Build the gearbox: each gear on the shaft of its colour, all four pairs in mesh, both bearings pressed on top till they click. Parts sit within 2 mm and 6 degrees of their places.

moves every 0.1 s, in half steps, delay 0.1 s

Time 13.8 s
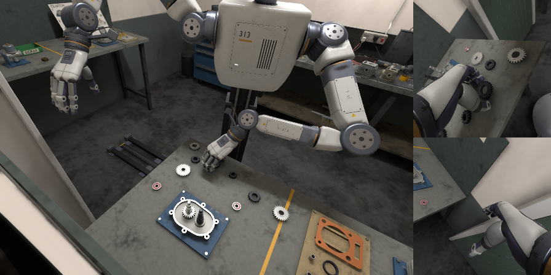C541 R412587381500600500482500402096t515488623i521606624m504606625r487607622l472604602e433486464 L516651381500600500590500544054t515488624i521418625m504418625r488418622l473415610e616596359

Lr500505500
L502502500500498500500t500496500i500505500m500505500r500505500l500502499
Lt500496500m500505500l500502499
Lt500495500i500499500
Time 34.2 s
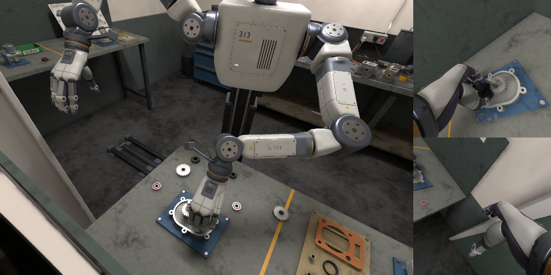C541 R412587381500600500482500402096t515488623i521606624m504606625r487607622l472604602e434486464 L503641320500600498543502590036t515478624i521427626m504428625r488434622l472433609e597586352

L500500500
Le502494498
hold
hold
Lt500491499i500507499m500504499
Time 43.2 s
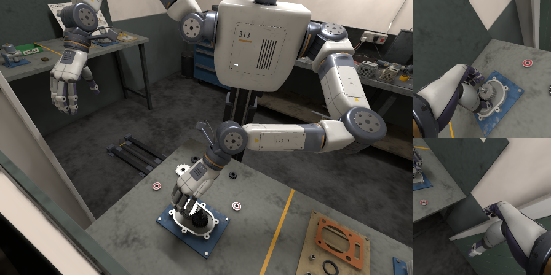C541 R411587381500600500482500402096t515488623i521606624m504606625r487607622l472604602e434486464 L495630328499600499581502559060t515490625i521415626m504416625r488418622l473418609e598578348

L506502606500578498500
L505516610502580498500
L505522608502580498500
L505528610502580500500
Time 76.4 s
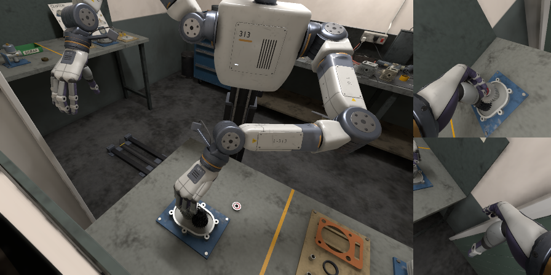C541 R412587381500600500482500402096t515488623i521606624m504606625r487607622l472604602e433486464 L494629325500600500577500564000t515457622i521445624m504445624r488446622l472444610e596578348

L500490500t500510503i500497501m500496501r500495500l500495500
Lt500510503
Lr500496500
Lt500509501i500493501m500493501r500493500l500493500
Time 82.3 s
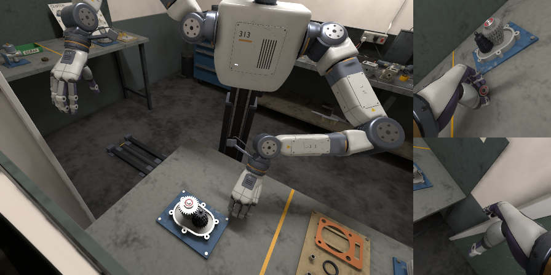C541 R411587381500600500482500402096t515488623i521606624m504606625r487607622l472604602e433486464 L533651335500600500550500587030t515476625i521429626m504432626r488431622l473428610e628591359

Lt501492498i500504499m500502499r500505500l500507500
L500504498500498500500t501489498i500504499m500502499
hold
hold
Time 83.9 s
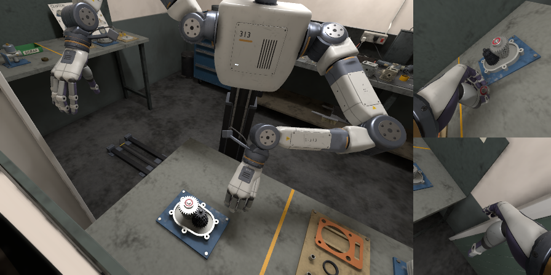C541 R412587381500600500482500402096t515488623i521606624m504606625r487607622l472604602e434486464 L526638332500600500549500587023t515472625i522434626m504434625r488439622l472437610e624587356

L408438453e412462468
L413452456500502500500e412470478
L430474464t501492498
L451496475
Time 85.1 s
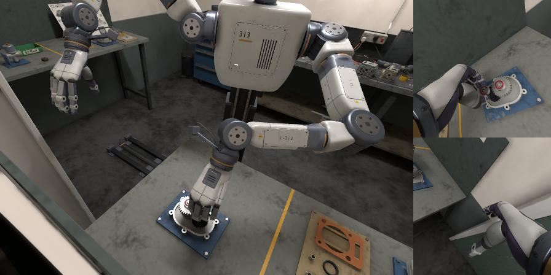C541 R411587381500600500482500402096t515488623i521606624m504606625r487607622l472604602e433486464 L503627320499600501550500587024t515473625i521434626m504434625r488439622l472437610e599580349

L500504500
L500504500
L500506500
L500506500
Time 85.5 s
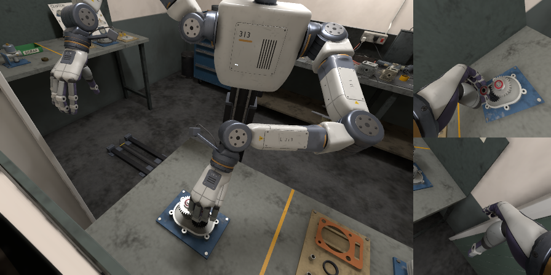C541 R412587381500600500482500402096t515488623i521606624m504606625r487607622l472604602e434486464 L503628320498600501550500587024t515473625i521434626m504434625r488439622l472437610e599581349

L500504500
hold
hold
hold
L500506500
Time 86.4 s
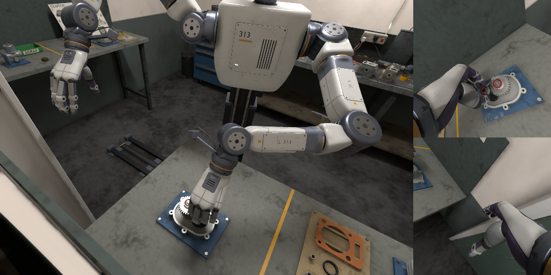C541 R411587381500600500482500402096t515488623i521606624m504606625r487607622l472604602e433486464 L502631319499600502550499587024t515473625i521434626m504434625r488439622l472437610e599582349

Lm500503500
Lt500494499i500504499m500502500
L500500500t500498500i500501500m500501500
Lt500501500i500499500m500499499r500499500l500499500
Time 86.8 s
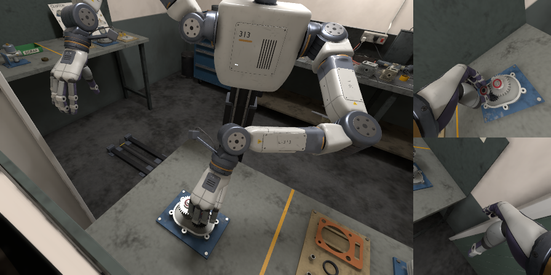C541 R412587381500600500482500402096t515488623i521606624m504606625r487607622l472604602e433486464 L502631320499600502550499587024t515473625i521434626m504434626r488439622l472437610e599582349

L500498500t500503500i500497500m500497500r500496500l500496500
L500496500t500505500i500495500m500495500r500494500l500494500
L500488500498500500500
L500480500496500497500m500498500r500492500l500492500
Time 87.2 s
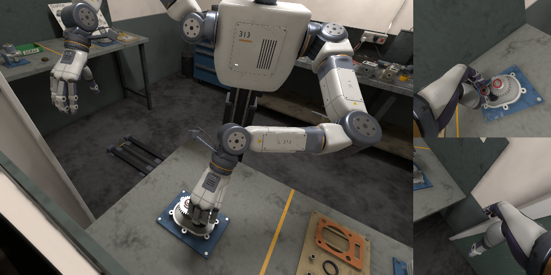C541 R411587381500600500482500402096t515488623i521606624m504606625r487607622l472604602e433486464 L503630320499600502550499587030t515476625i521431626m504431626r488436622l472434610e599581349

L500484498t500501500l500495500
L500494500498500500500i500501500r500496500
L500500500t500499500
hold
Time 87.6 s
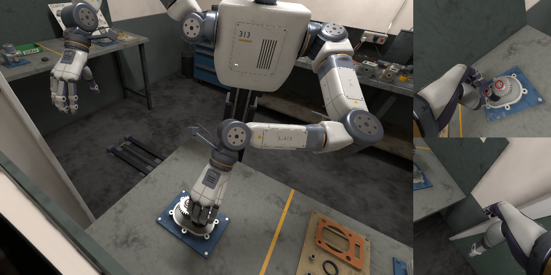C541 R411587381500600500482500402096t515488623i521606624m504606625r487607622l472604602e433486464 L503627319500600500550500587035t515478625i521428626m504429626r488429622l472427610e599580349

Lt500492500i500508500m500507500r500506500l500505500
Lt500487500i500513500m500513500r500512500l500511500
Lt500495499i500503499m500504499r500508500l500508500
Lt501484495i499509497m501504498r500508500l500508500
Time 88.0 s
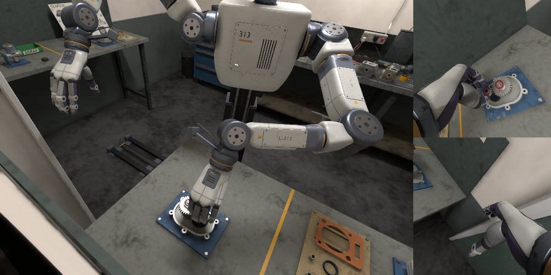C541 R412587381500600500482500402096t515488623i521606624m504606625r487607622l472604602e433486464 L503628319500600500550500587022t515472625i521435626m504434626r488434622l472431610e599580349

Lt500496499i500503499m500504499
Lt502481494i499513497m500507499
Lt504470484i499519492m500511496
Lt507458472i498526487m501513494
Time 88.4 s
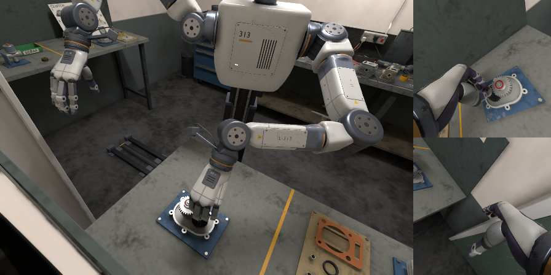C541 R412587381500600500482500402096t515488623i521606624m504606625r487607622l472604602e433486464 L503628319500600500550500587004t515461622i521443624m504441625r488441622l472439610e599580349

L500502500t499512504i500495502m500497502
L500508500t500513505i500497501m500495503
L500516498t500516506i500496502m500496503
L500520498
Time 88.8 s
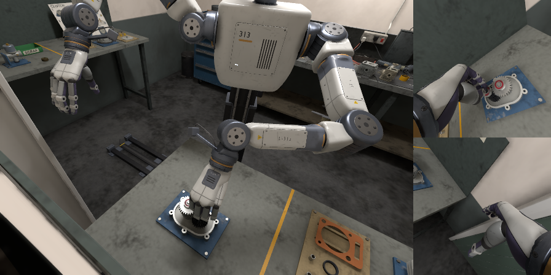C541 R411587381500600500482500402096t515488623i521606624m504606625r487607622l472604602e433486464 L503628319500600500550500587000t515457621i521443625m504443624r488442622l472439610e599581349

L500522500m500499501
L502530502m500498501
L502538502t500504502i500496501
L502544500
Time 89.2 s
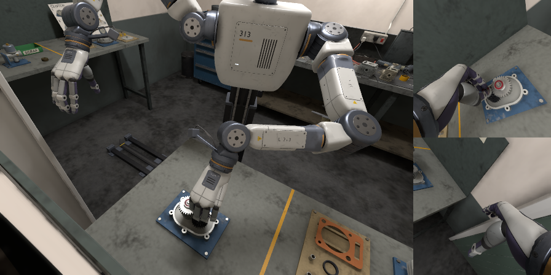C541 R412586381500600499482499402096t515488623i521606624m504606625r487607622l472604602e433486464 L502629319499600499550502587003t515462623i521445625m504443625r488442622l472439610e598581349

L502550500t501505502i500495501m500497501
L502552500t501506502i500495501
L500548500t501507503m500498502
L500536498t501508503i500495502m500498502e502504502
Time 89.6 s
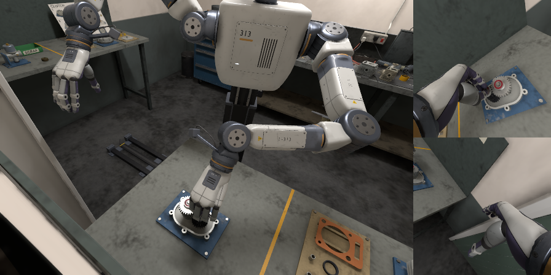C541 R412586382500600499482499402096t515488623i521606624m504606625r487607622l472604602e433486464 L502629319498600499550502587003t514461623i521443625m504442624r488442622l472439610e598582350

L500520498t501500500i500499500m500499500
L502506498t502497499i500503499m500501500r500502500l500502500
L502492500t502496499i500504499r500506500l500506500
L502490500r500499500l500500499
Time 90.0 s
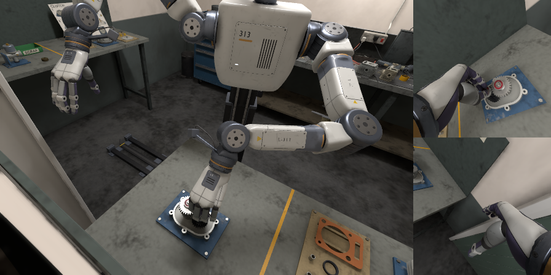C541 R412587381500600500482500402096t515488623i521606624m504606625r487607622l472604602e433486464 L502629319499600500550500587004t514461623i521442625m504442625r488442622l472439610e598581349

Lt500505501i500498501m500499500
hold
hold
L498500500t500508501i500493501m500494501r500494500l500494500
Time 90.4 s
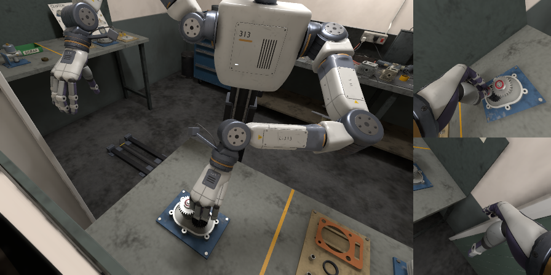C541 R412587381500600500482500402096t515488623i521606624m504606625r487607622l472604602e433486464 L503628319500600500550500587002t516460623i521444625m504443625r488442622l472441609e599580349

Lt500515500i500486500m500486500r500486500l499489501
Lm500487500r500489500l500488501
Lt500509500r500492500l501491500
hold
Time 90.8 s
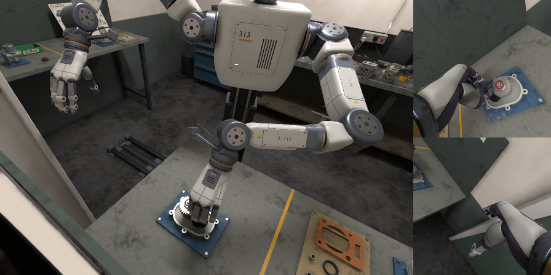C541 R411587381500600500482500402096t515488623i521606624m504606625r487607622l472604602e433486464 L502628319500600500550500587028t515475624i521432625m504431625r488430622l471430610e599580349

hold
L500504500l500499500
L500516500
L502528502
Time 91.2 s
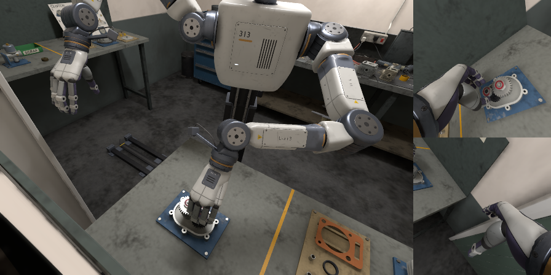C541 R411587381500600500482500402096t515488623i521606624m504606625r487607622l472604602e433486464 L502628319500600500550500587034t515478624i521429625m504428625r488428622l473426609e599580349

L502522502
hold
hold
hold
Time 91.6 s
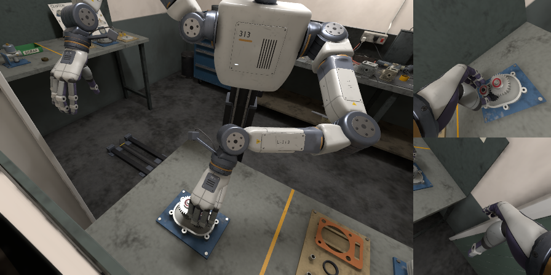C541 R412587381500600500482500402096t515488623i521606624m504606625r487607622l472604602e433486464 L503632319500600500550500587034t515478624i521429625m504428625r488428622l473426609e599582350

Lt500495500i500505500m500505500r500506500l500505500
hold
Ll500505500
Lt500499500i500501500m500499500r500504500l500505500
Lt500494499i500503499m500500499
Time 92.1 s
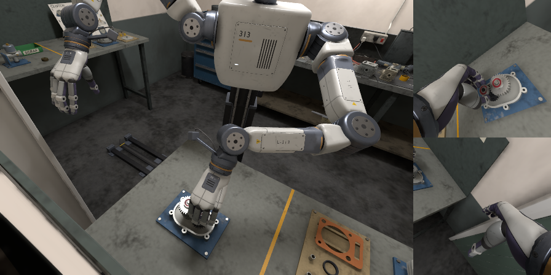C541 R411587381500600500482500402096t515488623i521606624m504606625r487607622l472604602e433486464 L503632319500600500550500587026t515474624i521432626m504433625r488434622l472431609e599582350

Lt501490497i500505498m500501499
L500498500500498500500t500493498i500504499
L500494500t500493498i500506499m500502500r500502500l500502500
Lt500493499m500503500
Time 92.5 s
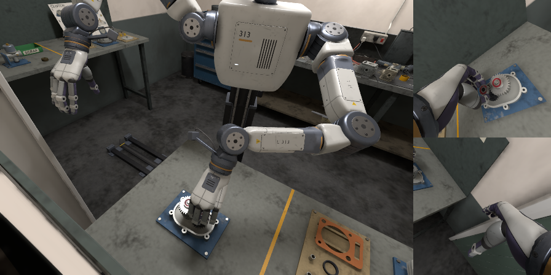C541 R412587381500600500482500402096t515488623i521606624m504606625r487607622l472604602e433486464 L503632320500600500549500587025t515472624i521432625m504432624r488436622l472434609e599582350

Lt501491498i500508499
Lt501488497i499508498m500503499
Lt501486496i499509498m500503499
Lt501489497i499507498
Lt500497500i500502500m500501500
L500496500t500502500i501499500m500499500r500499500l500499500
L500494500t500504500i501497500m500496500r500496500l500496500
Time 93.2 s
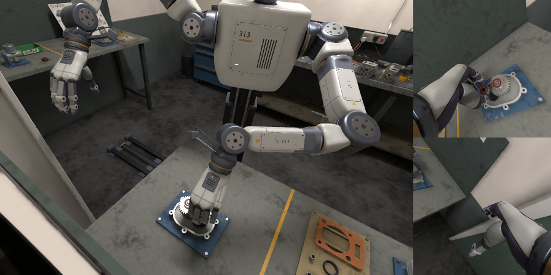C541 R411587381500600500482500402096t515488623i521606624m504606625r487607622l472604602e433486464 L503631320500600500549500587024t515472624i521433626m504433625r488438622l472436609e599582350

L500492500t500505500i500495500m500494500r500494500l500494500
L501478504t500517500i500484500m500484500r500481500l500480500
L507462511t500520500i499480499m500481500r500476500l499479500
L522446531t500517500i500484499l500484500e524476489
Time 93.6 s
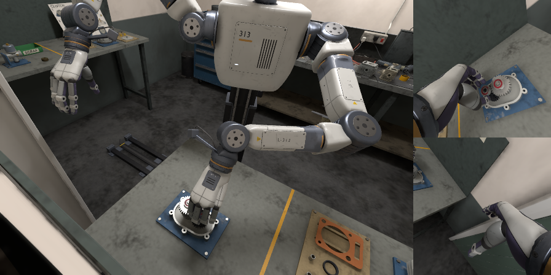C541 R411587381500600500482500402096t515488623i521606624m504606625r487607622l472604602e433486464 L503629320500600500549500587037t515479624i521426626m504426625r488430622l472428610e599581349

L539438556r500489499l501494499e538474489
L551440572i500498500l501497499
L552450574l501497499
L542466560
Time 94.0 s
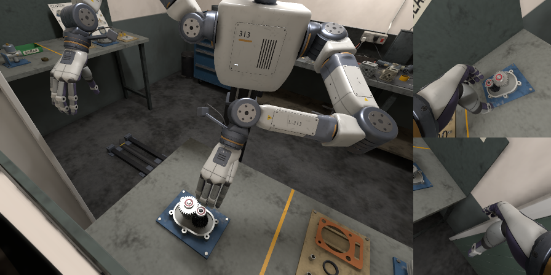C541 R411587381500600500482500402096t515488623i521606624m504606625r487607622l472604602e433486464 L510616330499600499549501587070t515496624i521410625m504411625r487410622l473413610e606577348

L530478545
L515490524
hold
hold
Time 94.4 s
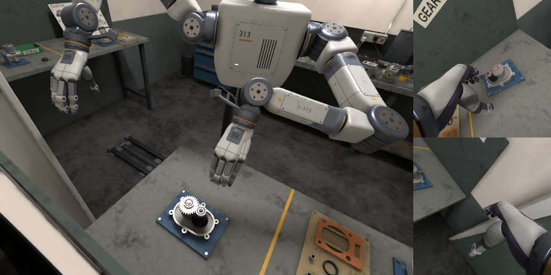C541 R412587381500600500482500402096t515488623i521606624m504606625r487607622l472604602e433486464 L516611340499600500549501587070t515496624i521410625m504411625r487410621l473408608e610576348

hold
hold
hold
hold
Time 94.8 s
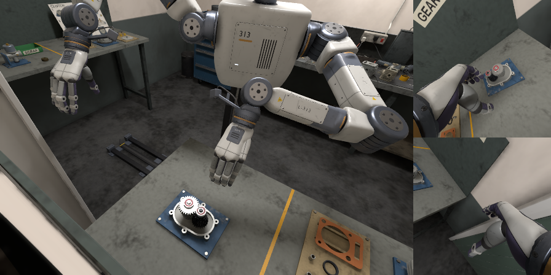C541 R412587381500600500482500402096t515488623i521606624m504606625r487607622l472604602e433486464 L516611340500600500549500587070t515496624i521410625m504411625r487410621l473408608e610576348

hold
hold
hold
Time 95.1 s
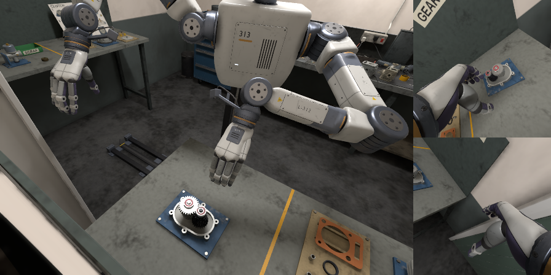C541 R411587381500600500482500402096t515488623i521606624m504606625r487607622l472604602e433486464 L516611340500600500549500587070t515496624i521410625m504411625r487410621l473408608e610576348

hold
hold
hold
hold
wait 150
done
